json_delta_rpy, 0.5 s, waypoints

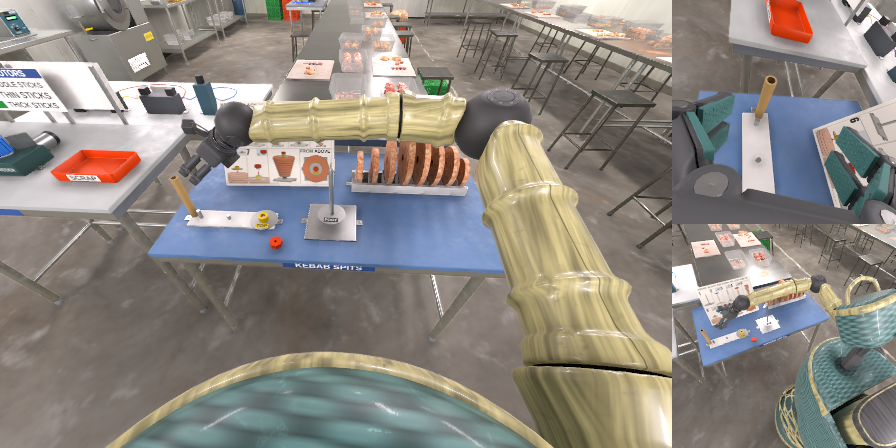R 678 430 928, 29 71 -64, 95 -29 10, 108. Base. Head 6 47. Camera 129 9 1317, 68 7 -73, 11 -99 0

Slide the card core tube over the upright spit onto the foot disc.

{"arm": {"position": {"x": 3.1, "y": 88.4, "z": -53.2}, "rotation": {"roll": -4.5, "pitch": 7.8, "yaw": 7.8}}}
